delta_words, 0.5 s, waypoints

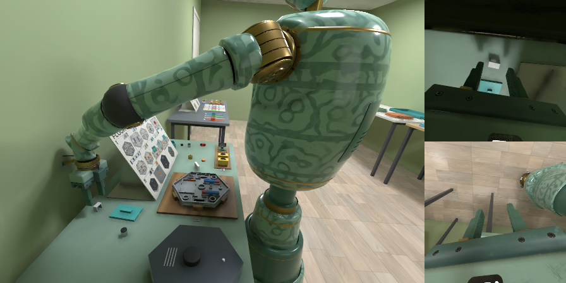R 369 392 1173, 0 100 0, 30 0 -95, 47. L -378 459 548, 2 100 -1, 17 1 99, 47. Base. Camera 512, 2 38 92, 100 -6 0

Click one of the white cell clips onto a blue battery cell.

L right 2 down 32 near 4 tipaway 1 cw 1 tipleft 1 B500500500
